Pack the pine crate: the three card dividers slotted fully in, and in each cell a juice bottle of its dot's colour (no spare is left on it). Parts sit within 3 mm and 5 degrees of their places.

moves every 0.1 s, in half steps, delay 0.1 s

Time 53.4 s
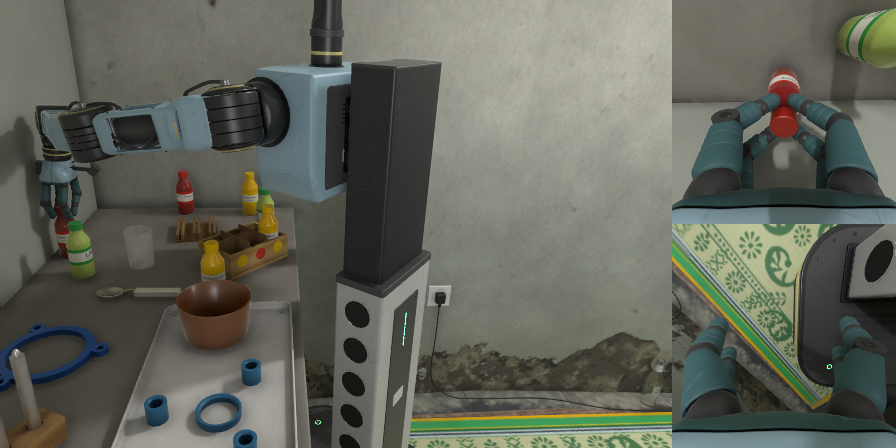C522 R540728545520597486443500418112t519434631i519566631m481566631r481434631e541599552 L334606531492600500507500400006t519511631i519489631m481492631r481511631e388545472

L503496499t500501500i500504501m500499500r500496501
L504478499i500499500r500496500
L507454498500504500500i500499500r500495500
L518424498500514500500t500497499i500505498m500505498r500496498
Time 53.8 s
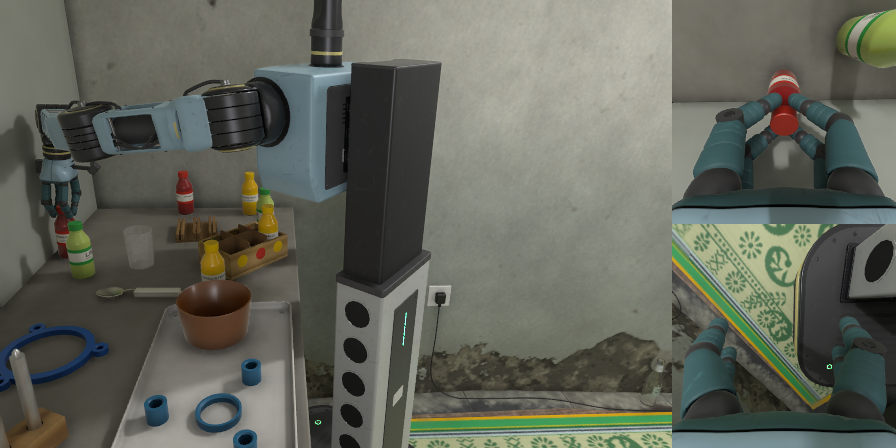C522 R540728545520597486443500418112t519434631i519566631m481566631r481434631e541599552 L334605531492600500507500400006t519512631i519490632m481491631r481508632e388544472

L533408497500526500500t500494498i500511496m500510496r500492496
L546408495500538500500t500492497i500514494m500513494r500490494
L555420496500544500500r500490495
L561434497500546500500t500493497i500512494m500512494r500489494
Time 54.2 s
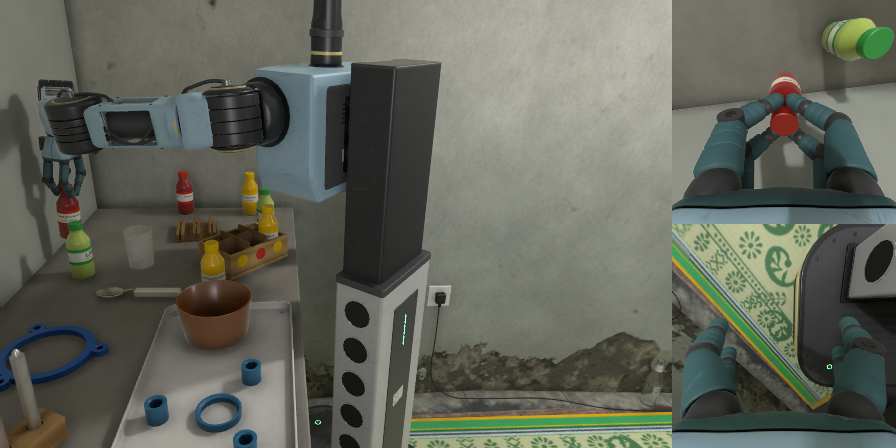C522 R540728545520597486443500418112t519434631i519566631m481566631r481434631e541599552 L340591531491600501492500400000t519509630i519492631m481494630r481507630e386540466

L565446496500548500500t500496499i500508497m500507497r500493497
L570454495498548499500
L572458494498548499500
L576462496499548497500
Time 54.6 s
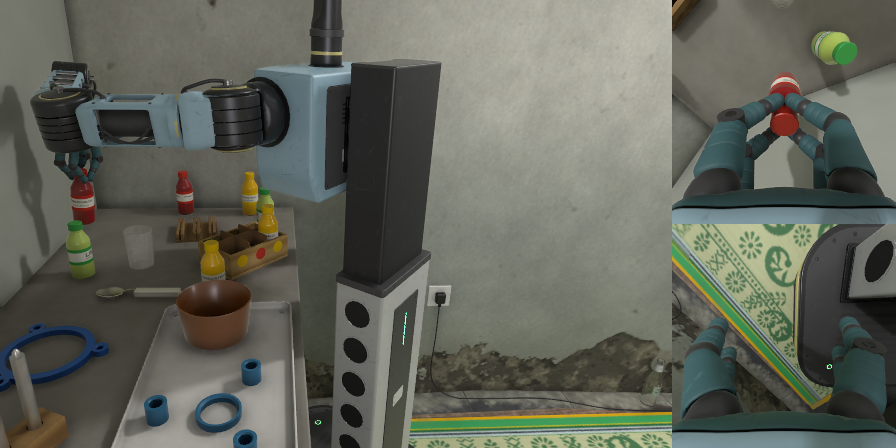C522 R540728545520597486443500418112t519434631i519566631m481566631r481434631e541599552 L350582530491600503465500406000t519508631i519492631m481494630r481507630e385537459

L578466496501548498500
L579472494501548498500
L579474494500548500500
L580478495498548499500
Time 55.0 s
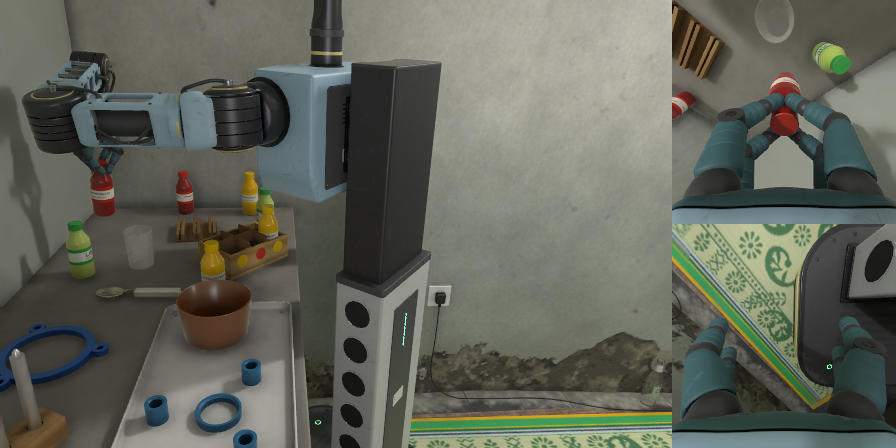C522 R540728545520597486443500418112t519434631i519566631m481566631r481434631e541599552 L363577530493600506440500420000t519508631i519492631m481494630r481507631e385535454

L582480496498548499500
L582482496499548497500e500490487
L582484496501548498500
L582486496501548498500
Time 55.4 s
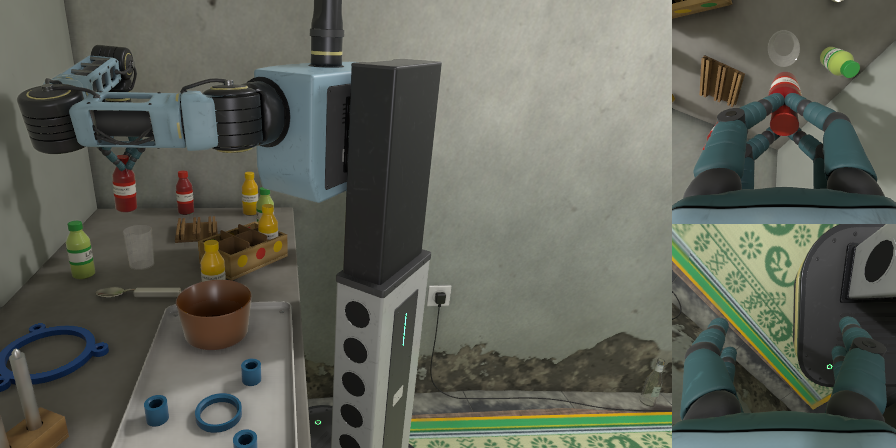C522 R540728545520597486443500418112t519434631i519566631m481566631r481434631e541599552 L376574529494600507421499439000t519508631i519492631m481494630r481507631e385535451

L582488496501548498500
L584490496499548497500
L582492496498548499500
L584494496500548500500
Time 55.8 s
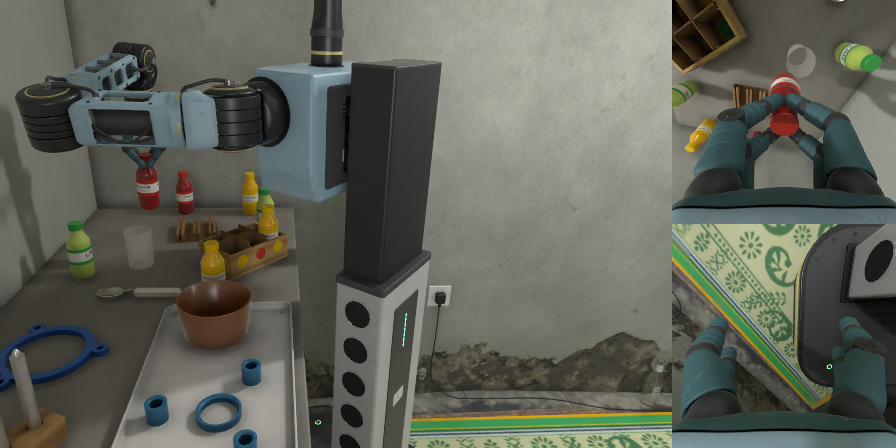C522 R540728545520597486443500418112t519434631i519566631m481566631r481434631e541599552 L390572528497600508407500464000t519508631i519492631m481494630r481507631e385534450

L583496494500548500500
L583498494501548498500
L583500494501548498500
L582502496501548498500
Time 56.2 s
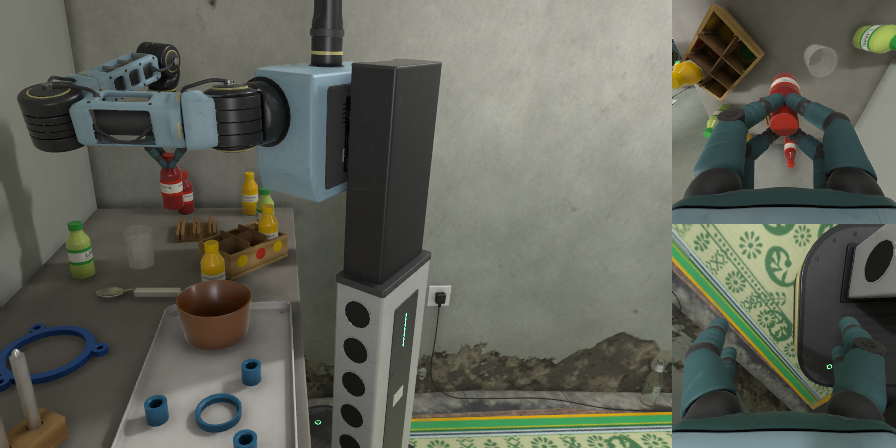C522 R540728545520597486443500418112t519434631i519566631m481566631r481434631e541599552 L404571528499600509400500491000t519508631i519492631m481494630r481507631e385534451

L582504496500548500500
L582504496498548499500
L582506496498548499500
L580508495499546497500
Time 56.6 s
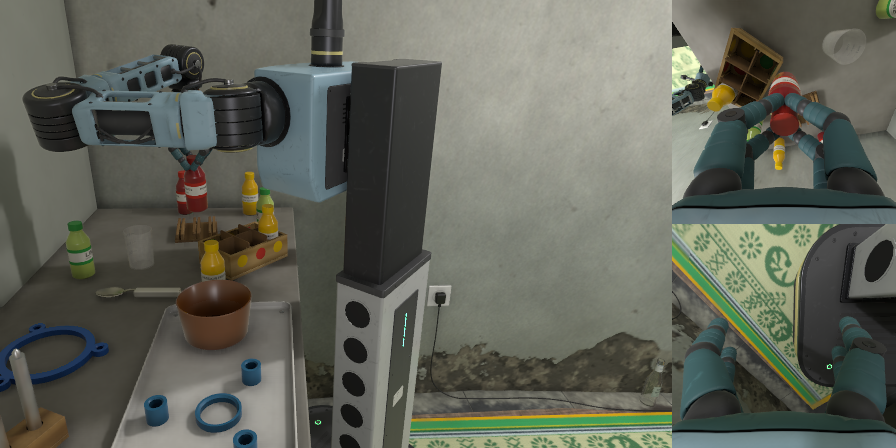C522 R540728545520597486443500418112t519434631i519566631m481566631r481434631e541599552 L419572527501600508403500523000t519508631i519492631m481494630r481507631e385535457

L580512495501546498500
L581514493501548498500
L581518493500548500500
L587526495500544500500
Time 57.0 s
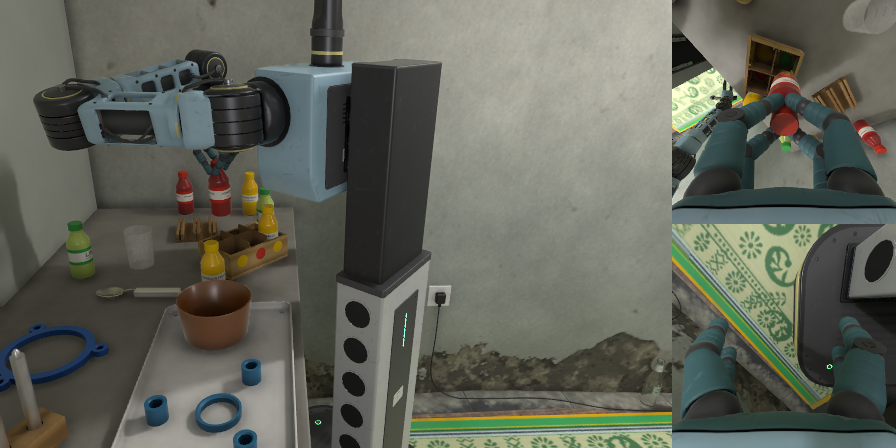C522 R540728545520597486443500418112t519434631i519566631m481566631r481434631e541599552 L431575527504600508411500546000t519508631i519492631m481494630r481507631e385536461

L589536494500540500500
L576544496501530498500
L555544496501518498500
L529532496
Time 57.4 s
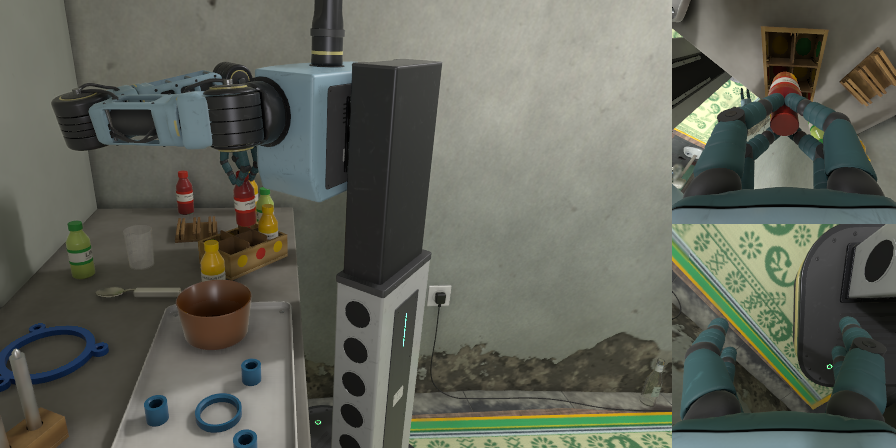C522 R540728545520597486443500418112t519434631i519566631m481566631r481434631e541599552 L446582526505600506424500565000t519508631i519492631m481494630r481507631e387540472

L512516496
hold
hold
hold
hold
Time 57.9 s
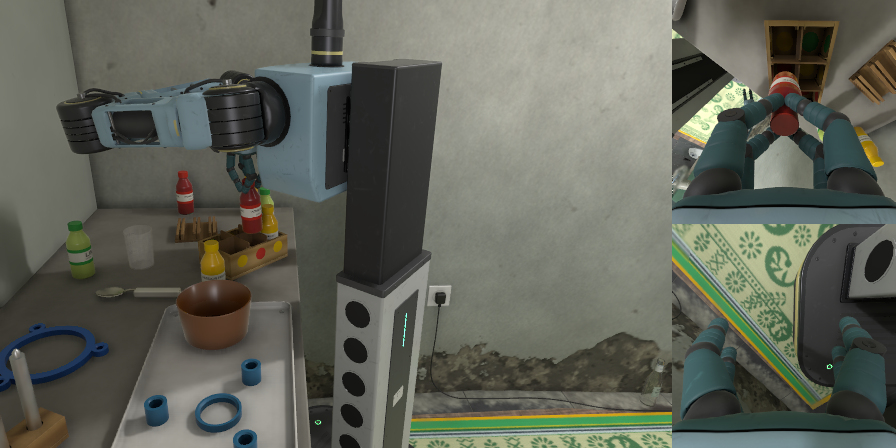C522 R540728545520597486443500418112t519434631i519566631m481566631r481434631e541599552 L447584526506600506424500565000t519508631i519493631m481494630r481507631e387541473

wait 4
L501500498
hold
hold
hold
L503496499494500504500
L504496499488500509500
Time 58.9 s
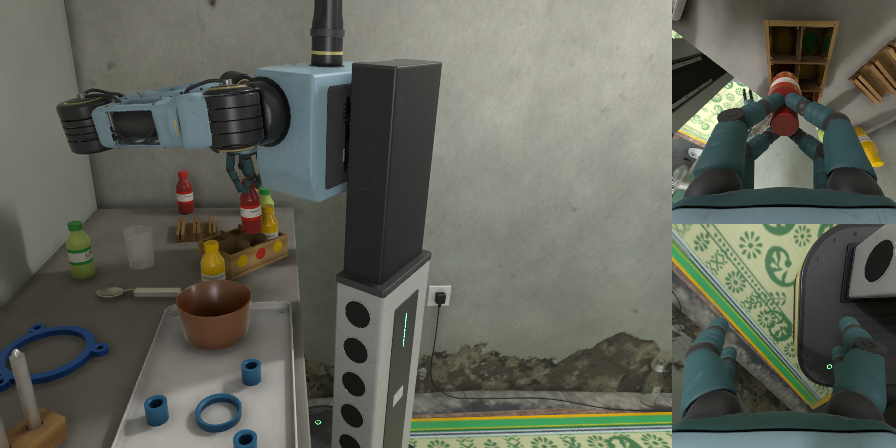C522 R540728545520597486443500418112t519434631i519566631m481566631r481434631e541599552 L447584526506600506424500565000t519508631i519493631m481494630r481507631e387541473

L506496500488500509500
hold
hold
L501498496
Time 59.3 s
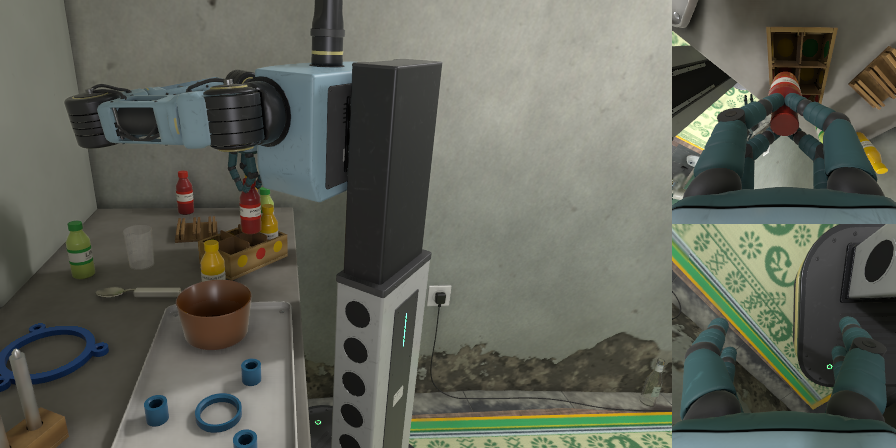C522 R540728545520597486443500418112t519434631i519566631m481566631r481434631e541599552 L448584526502600501424501565000t519508631i519493631m481494630r481507631e389540477

hold
hold
hold
L501512498
L501524498499500502500
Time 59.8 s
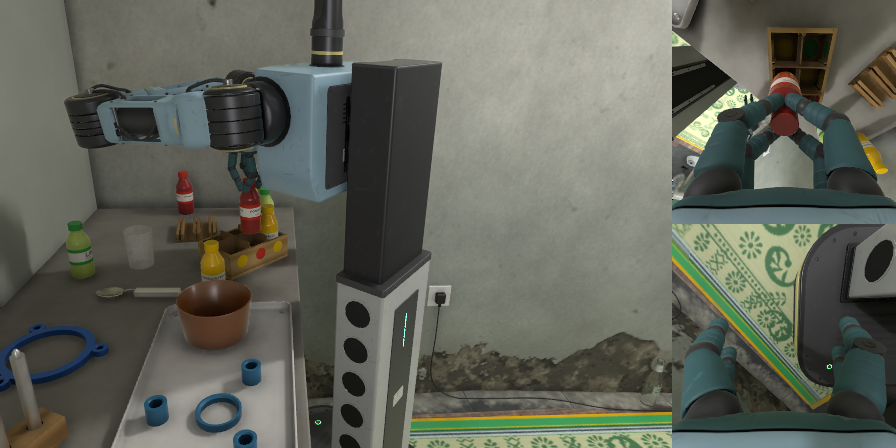C522 R540728545520597486443500418112t519434631i519566631m481566631r481434631e541599552 L448584526502600501424501565000t519508631i519493631m481494630r481507631e389540477

L501534496
L503540497
L503554499
L503568499
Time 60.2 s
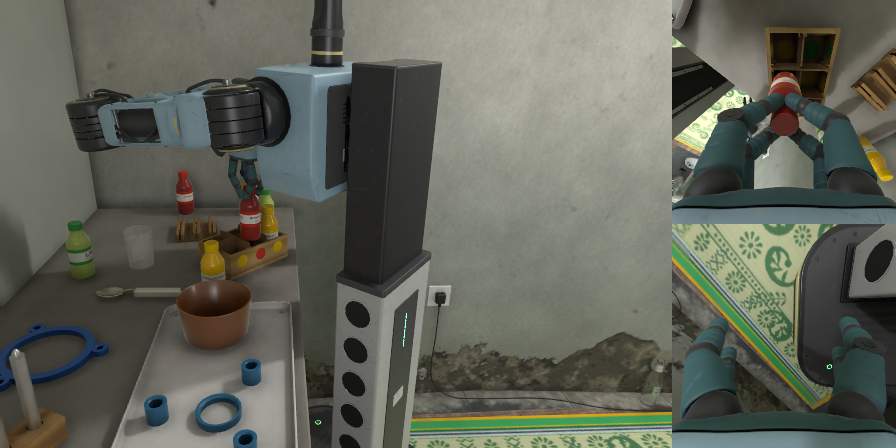C522 R540728545520597486443500418112t519434631i519566631m481566631r481434631e541599552 L448589526501600500424501565000t519508631i519493631m481494630r481507631e389542477

L501570498
L501562496
L501542496
L501526496
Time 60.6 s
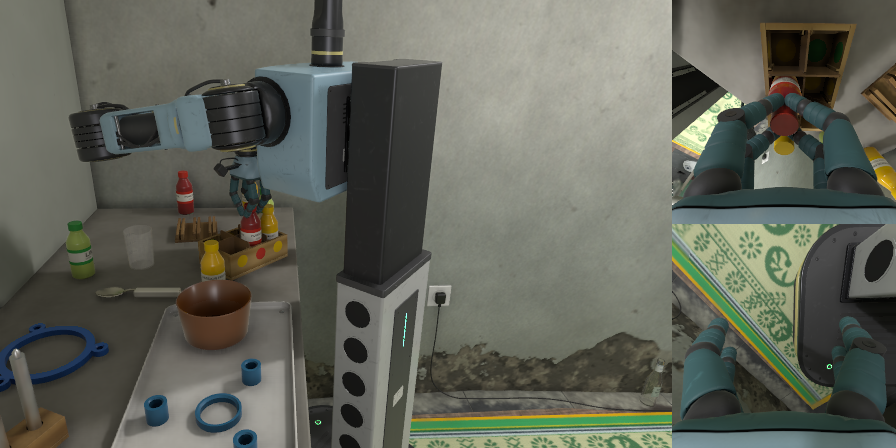C522 R540728545520597486443500418112t519434631i519566631m481566631r481434631e541599552 L448601526501600500424501565000t519508631i519493631m481494630r481507631e389547476

hold
hold
hold
L501500498500498500500
Lt500501499i500502498m500501498r500499498
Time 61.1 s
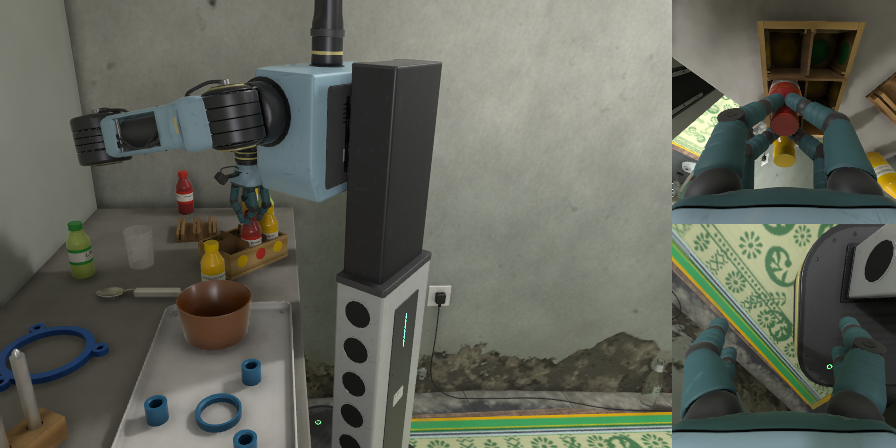C522 R540728545520597486443500418112t519434631i519566631m481566631r481434631e541599552 L448604526501600500424501565000t519508631i519493631m481494630r481507631e390549476

Lt500509500i500492499m500491500r500509500
Lt500514501i500485500m500484501r500515501
Lt499514501i500484501m500483501r500516501
L501496498t499508501m500489501
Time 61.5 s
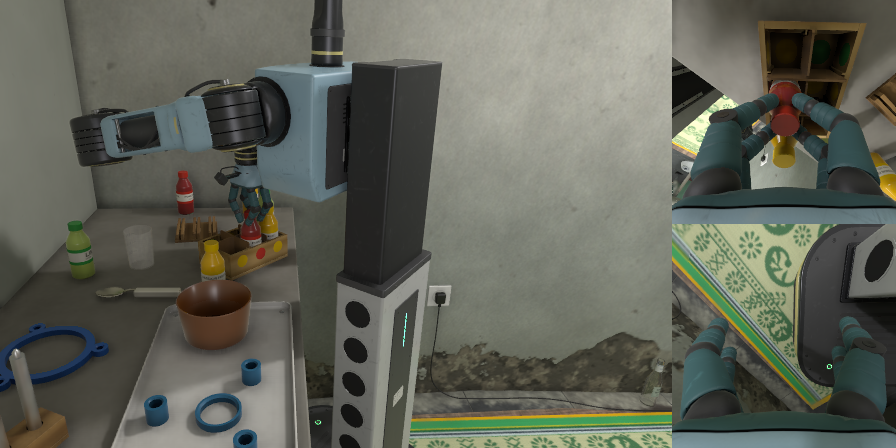C522 R540728545520597486443500418112t519434631i519566631m481566631r481434631e541599552 L448604526501600500424501565018t519518631i519484631m481484631r481516631e390549476

L501478498t500503500i500495500r500505500
L501456498
L500424500
L492404504500496500500e490448503
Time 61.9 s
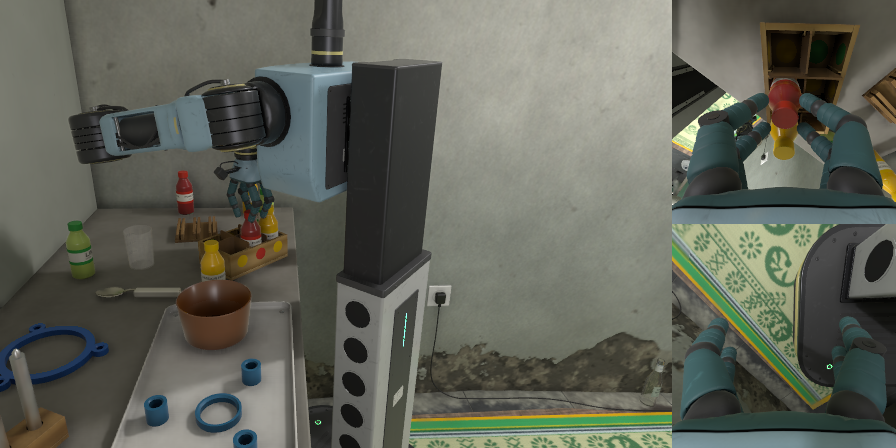C522 R540728545520597486443500418112t519434631i519566631m481566631r481434631e541599552 L448598526501600500424501564031t519524631i519477631m481477631r481523631e389546476

L462404512500488500500e486450484
L428422523503478499500e484460462
L397452531503470499500e483476447
L381476536503464499500
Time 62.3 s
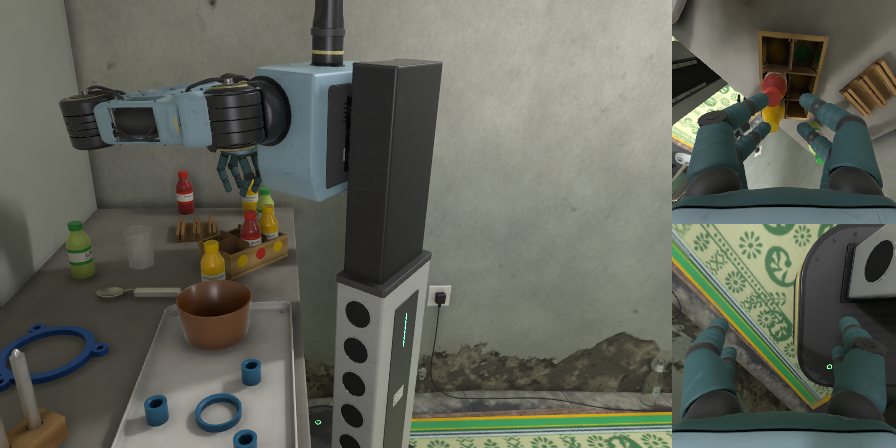C522 R540728545520597486443500418112t519434631i519566631m481566631r481434631e540599552 L440585528502600501419501558031t519524631i519476631m481477631r481523631e388540474

L374494537503462499500
L373504539504460499500
L375514540504460499500
L375518540504460501500
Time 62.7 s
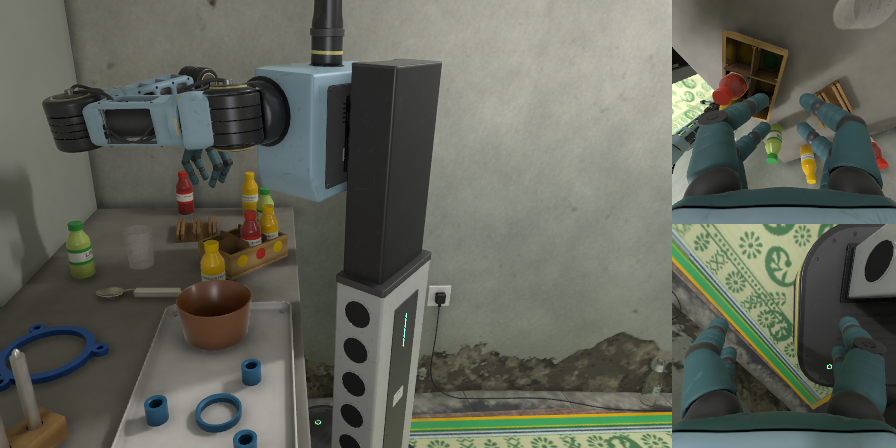C522 R540728545520597486443500418112t519434631i519566631m481566631r481434631e540599552 L417584536503600504407502536031t519524631i519477631m481477631r481523631e385539464

L375522540504460501500
L376524538506460502500
L376528538506460502500
L378530537505460504500
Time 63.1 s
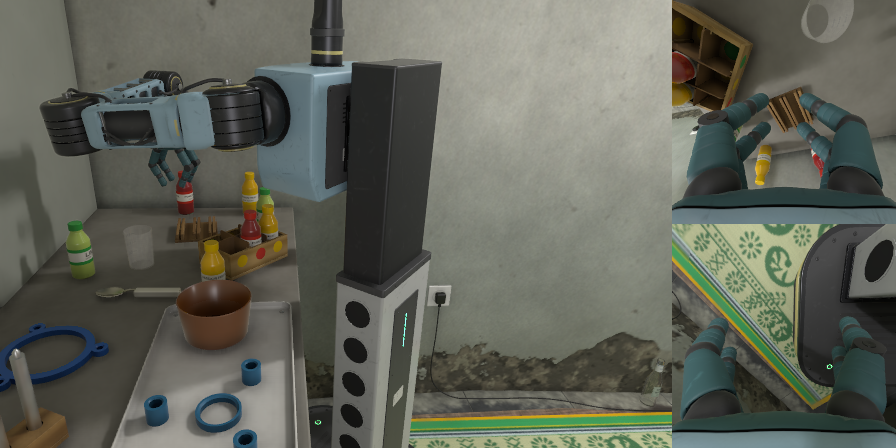C522 R540728545520597486443500418112t519434631i519566631m481566631r481434631e540599552 L398587542503600506401502517031t519524631i519476631m481477631r481523631e385540464

L382532538505462504500
L390532534505466504500
L409528529503476503500
L430524522
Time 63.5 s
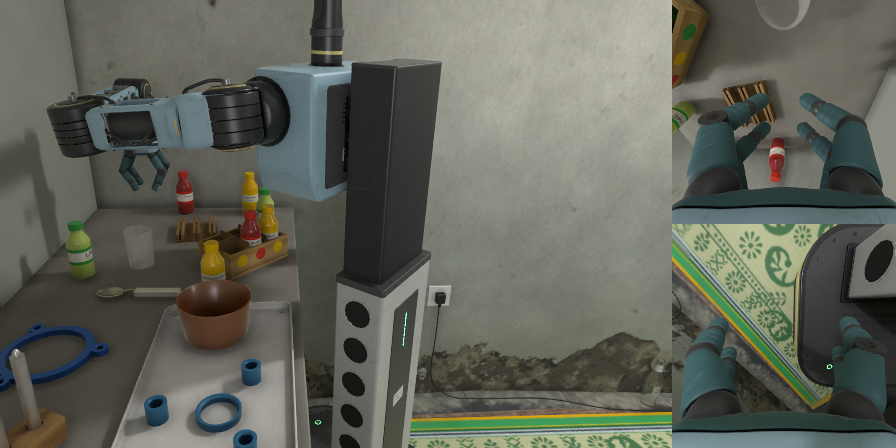C522 R540728545520597486443500418112t519434631i519566631m481566631r481434631e540599552 L378593548501600508400501496031t519524631i519476631m481477631r481523631e386541467

L460514511501494503500
L482508504
L497502501
hold
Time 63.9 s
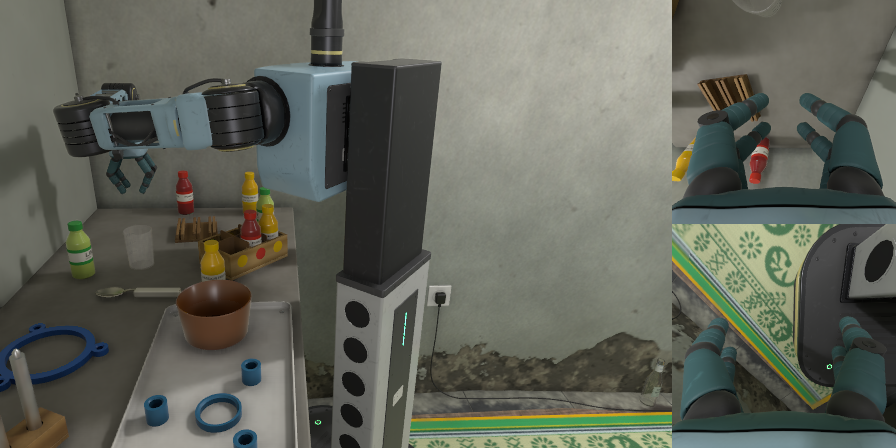C522 R540728545520597486443500418112t519434631i519566631m481566631r481434631e540599552 L371595550500600509400501492031t519524631i519476631m481477631r481523631e387542471

hold
hold
B500499500
B502492500
B507480499
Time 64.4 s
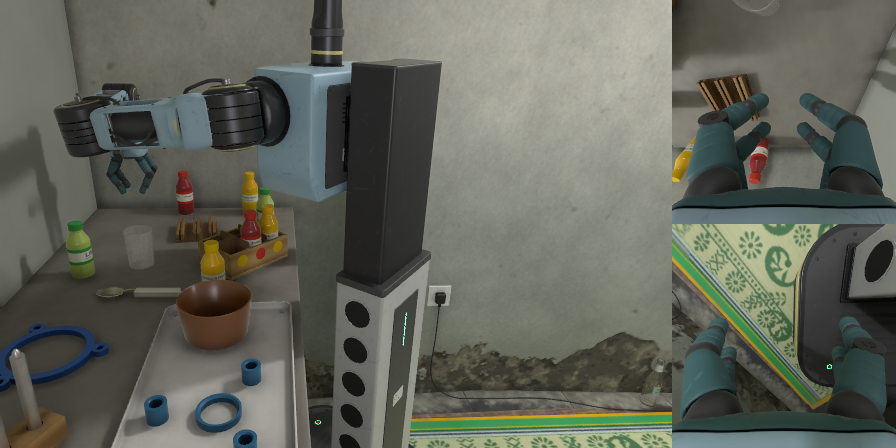C522 R540728545520597486443500418112t519434631i519566631m481566631r481434631e540599552 L371595551499600509400500491031t519524631i519476631m481477631r481523631e387542471

B512465498
B515453498
B518444498
B519440497
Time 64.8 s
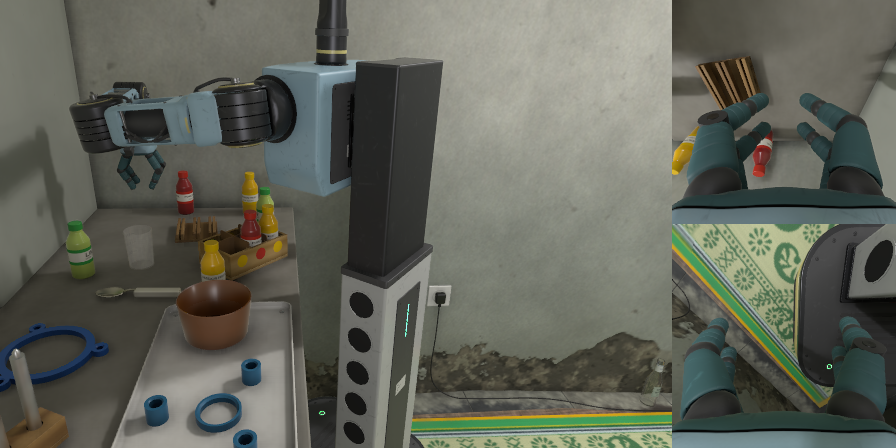C522 R544728557520597486443500418112t519434631i519566631m481566631r481434631e544599564 L375595563500600509400500492031t519524631i519476631m481477631r481523631e391542484

B519441497
B517446497
B515456498
B510468499
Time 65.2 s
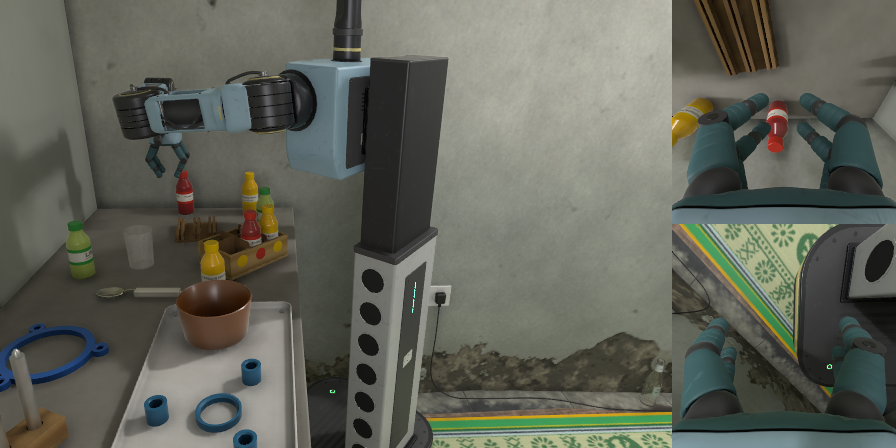C522 R552728581520597485442500418112t519434631i519566631m481566631r481434631e552599588 L383595589499600508400500493031t519524631i519476631m481477631r481523631e398542508

B505483500
hold
hold
hold
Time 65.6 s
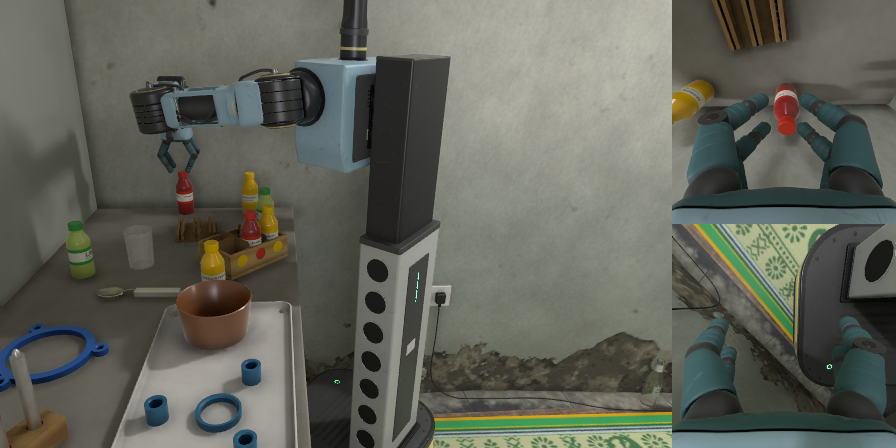C522 R555728590520597485442500419112t519434631i519566631m481566631r481434631e555599596 L386595598499600508400500493031t519524631i519476631m481477631r481523631e401542517

hold
hold
hold
hold
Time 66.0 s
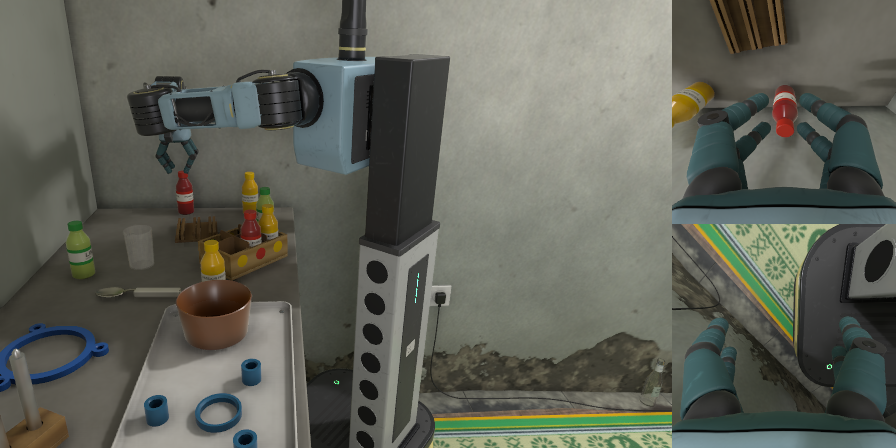C522 R555728590520597486442500419112t519434631i519566631m481566631r481434631e555599596 L386595597500600509400500493031t519524631i519476631m481477631r481523631e401542517

hold
L500482506
L500470517
L497476537
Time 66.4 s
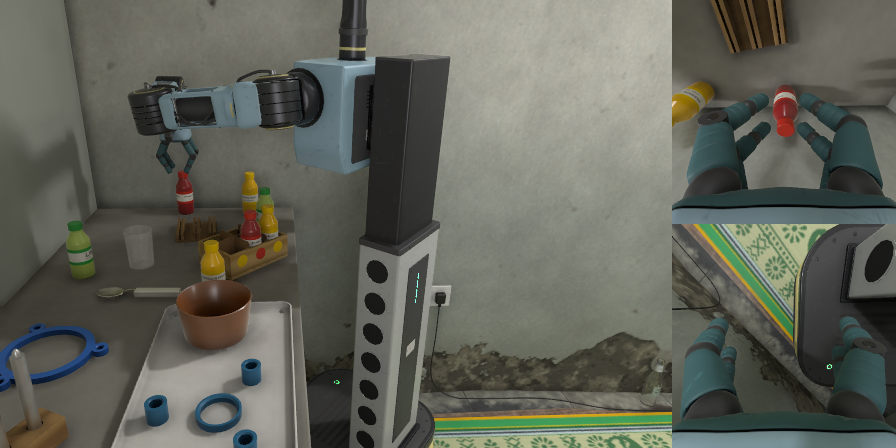C522 R555728590520597486442500419112t519434631i519566631m481566631r481434631e555599596 L386594598500600509400500493031t519524631i519476631m481477631r481523631e401541519

L495498549
L495516556
L494522551
L498516535
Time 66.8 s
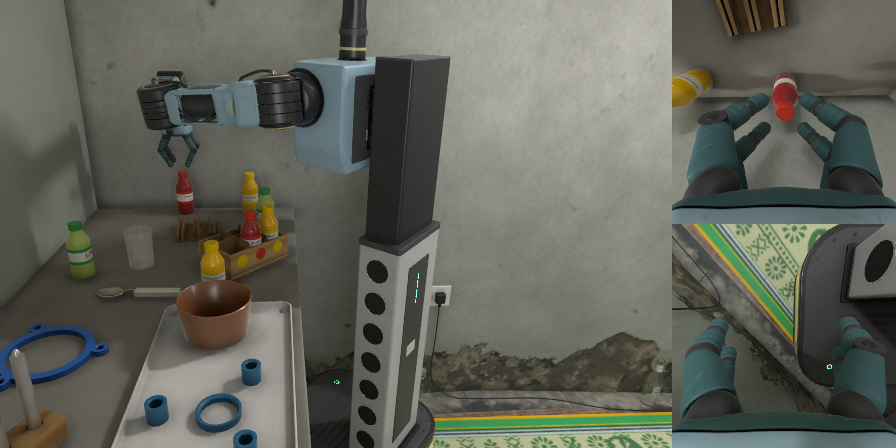C522 R555728590520597486442500419112t519434631i519566631m481566631r481434631e555599596 L385593605500600508400501493031t519524631i519476631m481477631r481523631e403540526

hold
hold
hold
hold
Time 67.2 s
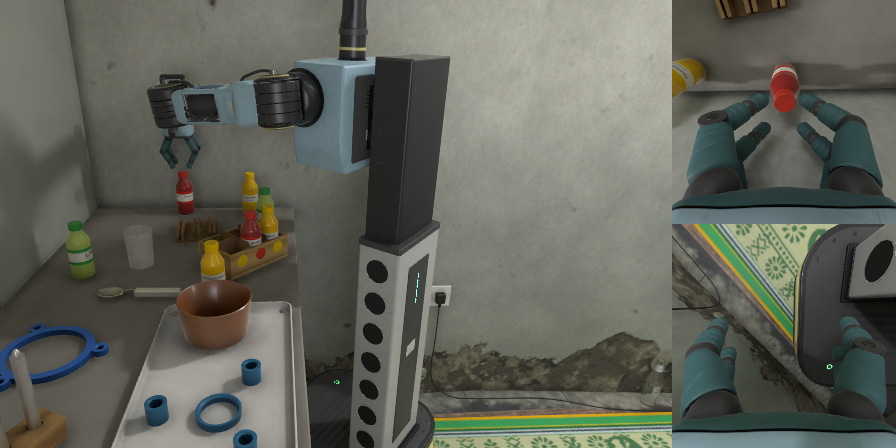C522 R555728590520597486442500419112t519434631i519566631m481566631r481434631e555599596 L384595610500600508400500493031t519524631i519476631m481477631r481523631e406541531

hold
hold
L501518498t500494500i500505500m500506500r500495500
L499538497
L499554497t500494500r500495500
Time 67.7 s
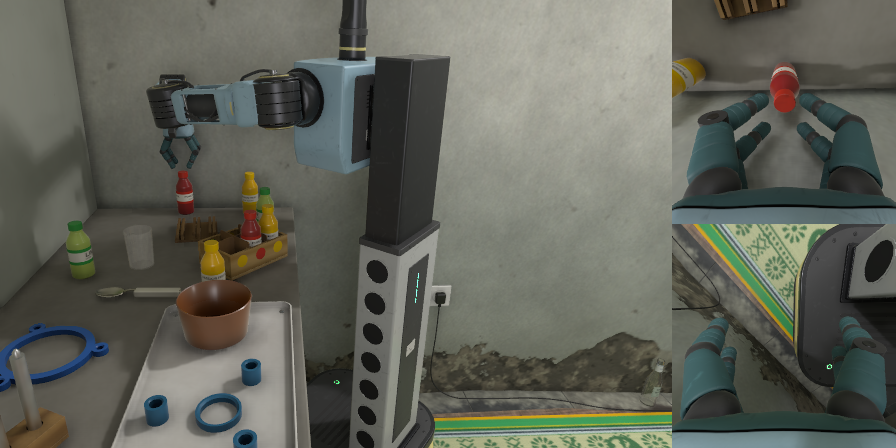C522 R555728590520597486442500419112t519434631i519566631m481566631r481434631e555599596 L384596610499600509400500493029t519523631i519477631m481477631r481523631e406541531

L499554497t500494500i500505500m500506500r500495500
L501542498t500494500i500505500m500506500r500495500
L501528498t500494500i500505500r500495500
Lt500494500i500505500m500506500r500495500
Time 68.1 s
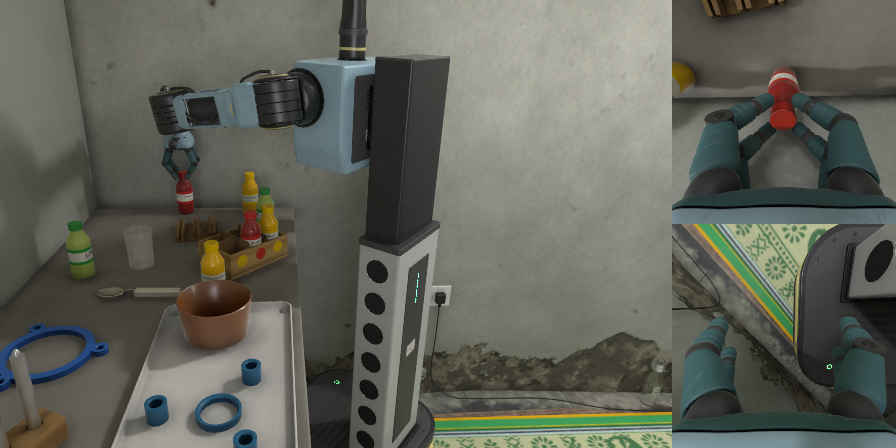C522 R555728590520597486442500419112t519434631i519566631m481566631r481434631e555599596 L384605609500600509400500493013t519514631i519484631m481486631r481516631e407545532

Lt500494500i500505500m500506500r500495500
L503500499t500494500i500505500m500506500r500495500
Lt500495500i500505500m500501500r500495500
Li500505500r500495500
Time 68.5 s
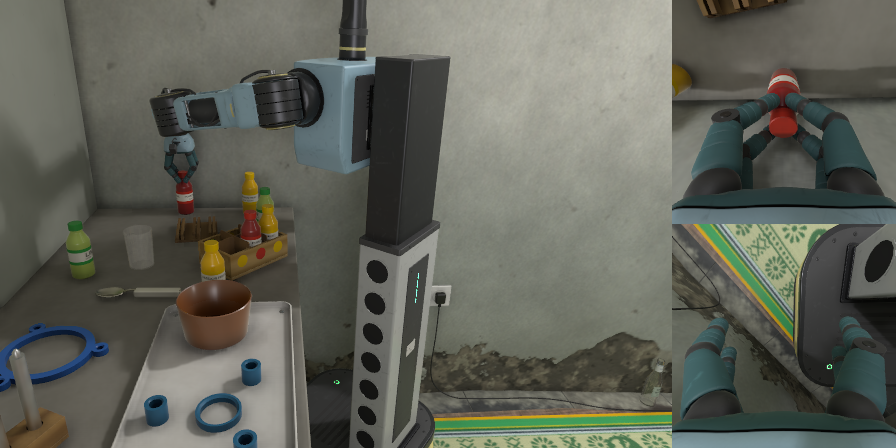C522 R555728590520597486442500419112t519434631i519566631m481566631r481434631e555599596 L384606609499600509400500493002t519508632i519489631m481490632r481511631e407546532

L501500498i500501499m500504498r500498499
Lt499494497i500506497m500510496r500494497
L501498498t499492496i500511495m500515494r500489495
L501480498t499490495i500513494m500517493r500487494
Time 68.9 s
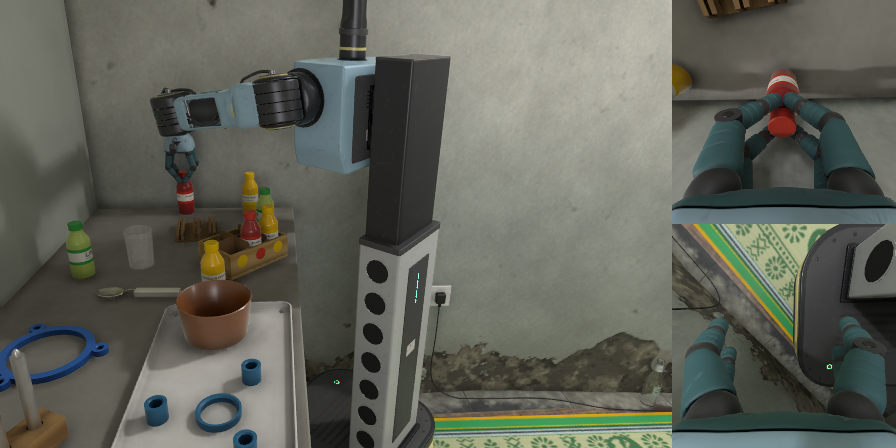C522 R555728590520597486442500419112t519434631i519566631m481566631r481434631e555599596 L384606609499600508400500493000t519506632i519490631m481489632r481509631e407546532

L503456497
L505426485502504501500t499494497i500507497m500511495r500492496
L513408469500508500500
L522404440497520501500t499493497i500508497m500511495
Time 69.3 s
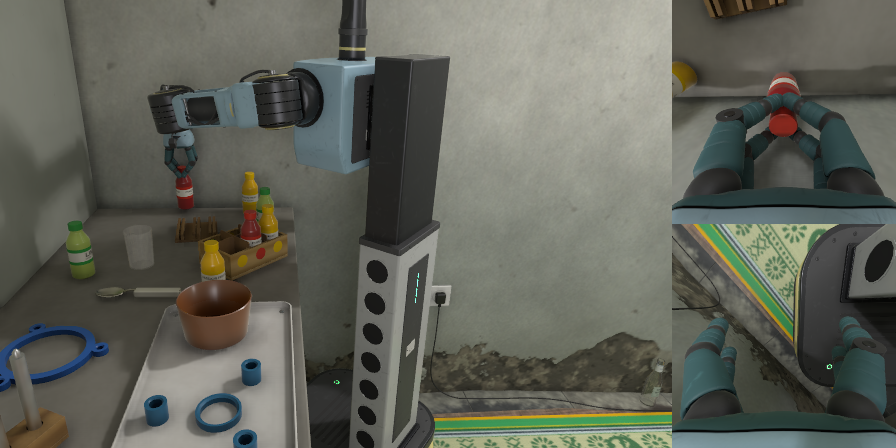C522 R555728590520597486442500419112t519434631i519566631m481566631r481434631e555599596 L384601609500600509400500493000t519505631i519493630m481492631r481507630e406543530

L531412415496530499500i500509496m500513495r500491496
L536424396496538501500t499492496i500510495m500514494r500489495
L539432386494542500500t499491496i500511495
L540438383494544500500m500514493
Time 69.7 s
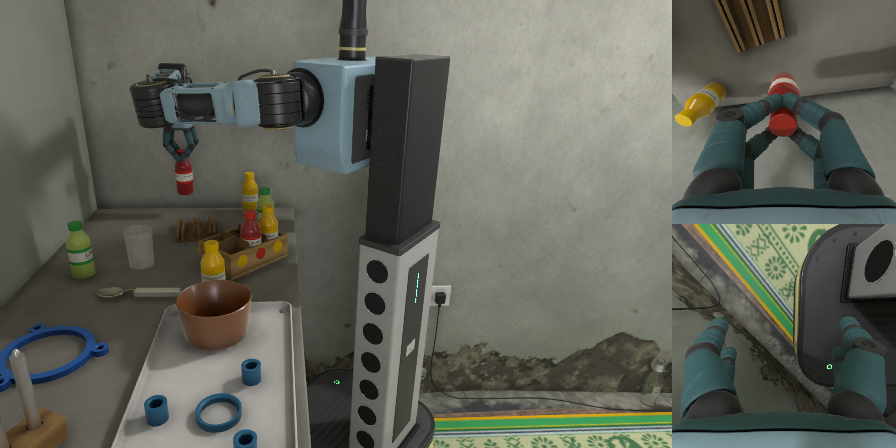C522 R555728590520597486442500419112t519434631i519566631m481566631r481434631e555599596 L389584595500600508401499510000t519505631i519493630m481492631r481507630e399537513

L542442383494546500500
L543446382494546500500
L543448382494544500500
L544454380494544500500
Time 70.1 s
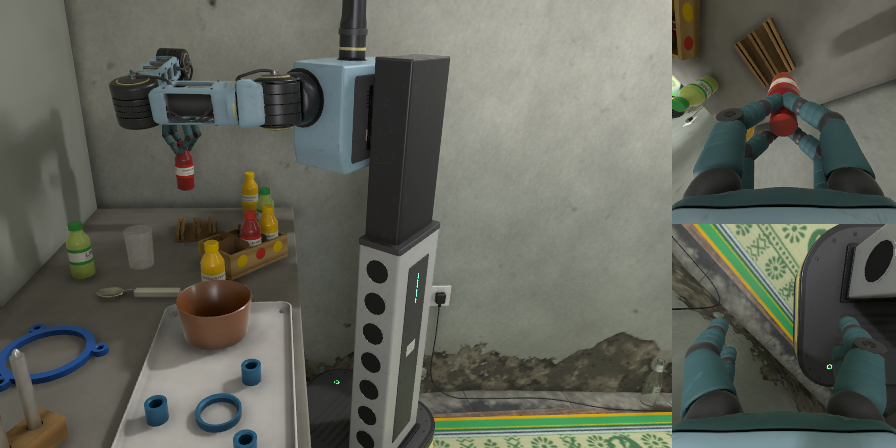C522 R555728590520597486442500419112t519434631i519566631m481566631r481434631e555599596 L395576578500600505406498533000t520505631i519493630m481492631r481507630e398535500

L545458380494544500500
L545464380493542502500
L543472386493538502500
L534488406494528500500
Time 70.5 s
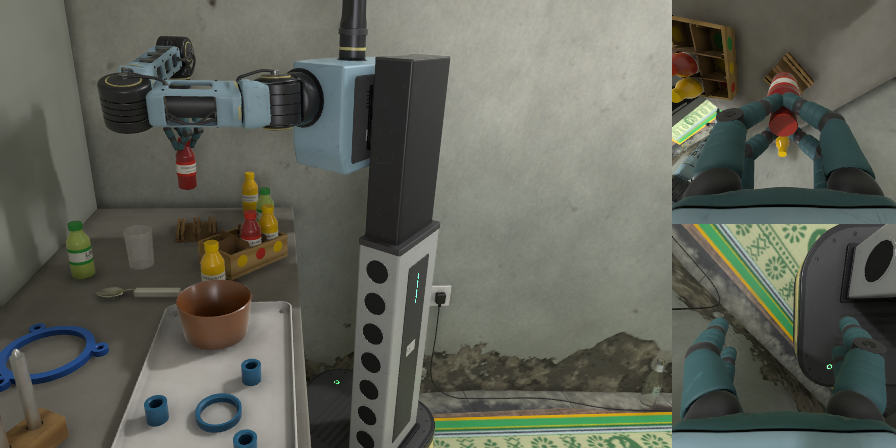C522 R555728590520597486442500419112t519434631i519566631m481566631r481434631e555599596 L402569558500600503417498555000t520505631i519493630m481492631r481507630e401533482

L526502433
L516508461496508499500
hold
hold
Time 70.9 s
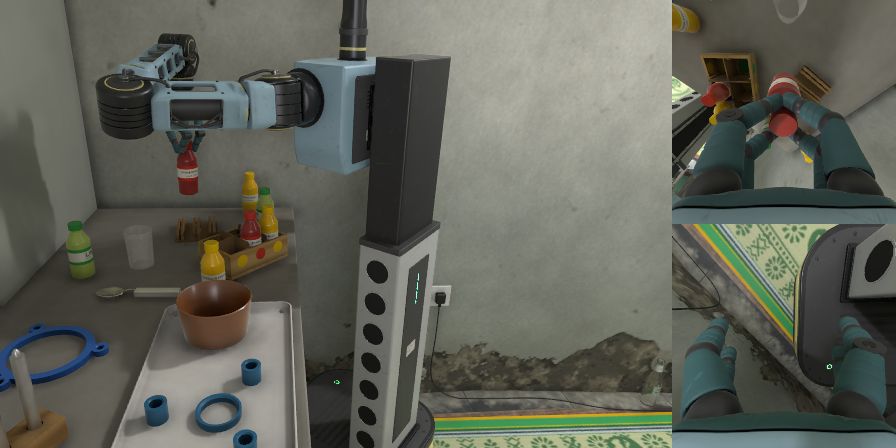C522 R555728589520597486442500419112t519434631i519566631m481566631r481434631e555599596 L407568545500600501424499565000t520505631i519493630m481492631r481507630e405532471

hold
B499500500
B493495500
B482486500
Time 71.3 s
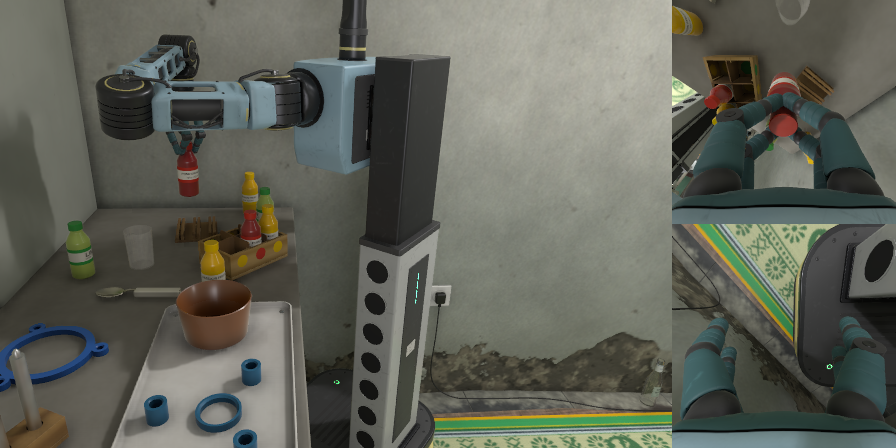C522 R555728589520597486442500419112t519434631i519566631m481566631r481434631e556599596 L407568544500600500425500566000t520505631i519493630m481492631r481507630e406532470

B470476500
B460468500
B454464500
B453464501
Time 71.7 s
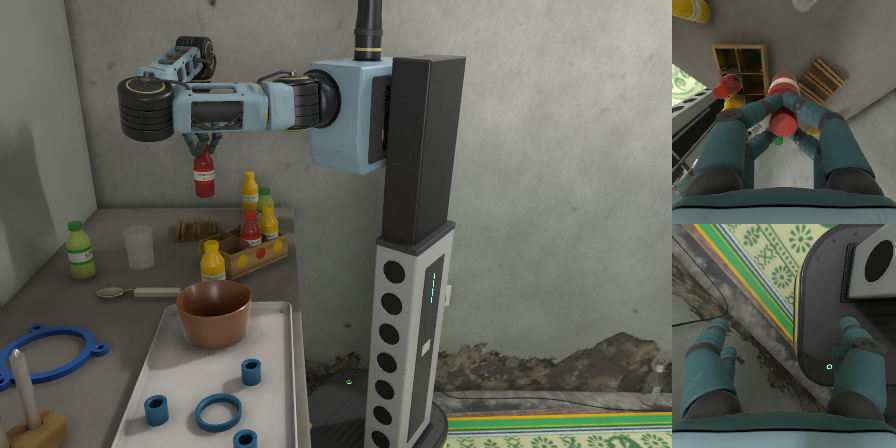C522 R568728590520597486442500419112t519434631i519566631m481566631r481434631e568599597 L420568544500600500425500566000t520505631i519493630m481492631r481507630e419532471

B458468501
B467474500
B478483500
hold
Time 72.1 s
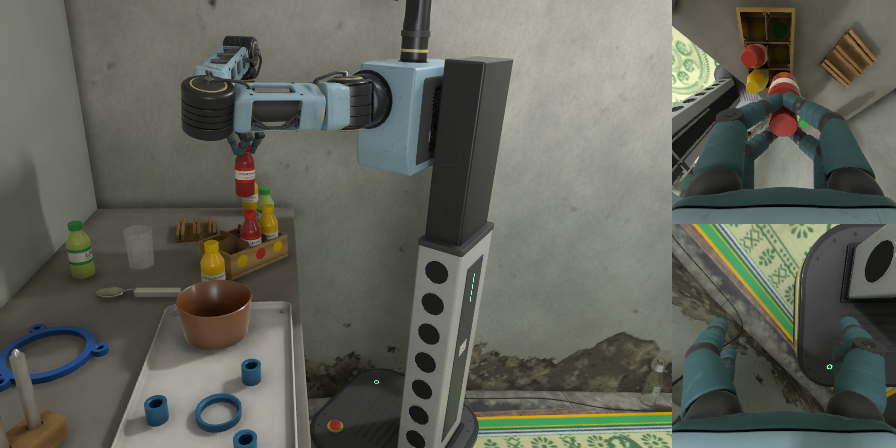C522 R591728591520597486442500418112t519434631i519566631m481566631r481434631e590599598 L444568545500600500424500566000t520505631i519493630m481492631r481507630e441533472

hold
L490502498
hold
hold
